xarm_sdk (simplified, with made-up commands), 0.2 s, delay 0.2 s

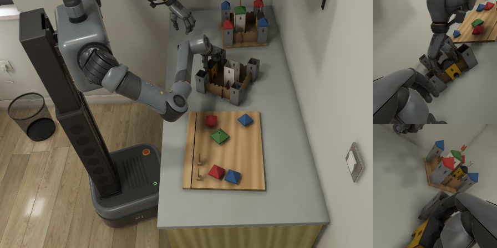R 564 38 98, 0 -1 -100, 77 64 -1, 61, tips 16 8 124, 27 85 125, 6 85 125, -13 42 58. L 488 231 192, 1 0 -100, -67 74 0, 45, tips 17 -16 123, 26 -78 124, 6 -78 124, -15 -78 121. Base. Camera 155 -1202 1232, 13 63 -77, 95 -29 -8
right.set_servo_cartesian([563.6, 38.4, 98.3, -179.5, 0.3, 130.0])
right.set_gripper_position(539)
right.move_thumb(16.4, 7.8, 123.5)
right.move_index(27.0, 85.0, 124.7)
right.move_middle(5.6, 85.2, 124.6)
right.move_ring(-13.4, 41.9, 57.9)
left.set_servo_cartesian([488.0, 230.8, 191.6, -179.7, 0.2, -138.1])
left.set_gripper_position(402)
left.move_thumb(17.1, -16.1, 123.4)
left.move_index(26.4, -77.8, 124.5)
left.move_middle(5.6, -78.2, 124.4)
left.move_ring(-15.4, -78.4, 121.3)
base.move(0.0, 0.0, 0.0)

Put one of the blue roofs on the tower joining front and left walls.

right.set_servo_cartesian([563.7, 38.5, 101.8, -179.5, 0.3, 130.0])
right.set_gripper_position(609)
right.move_thumb(16.4, 3.8, 123.5)
right.move_index(27.2, 88.5, 124.6)
right.move_middle(5.6, 88.9, 124.5)
right.move_ring(-13.3, 40.4, 65.5)
left.set_servo_cartesian([487.9, 230.7, 191.7, -179.7, 0.2, -138.1])
left.set_gripper_position(403)
left.move_thumb(17.1, -15.8, 123.4)
left.move_index(26.2, -78.0, 124.5)
left.move_ring(-15.6, -79.1, 121.3)
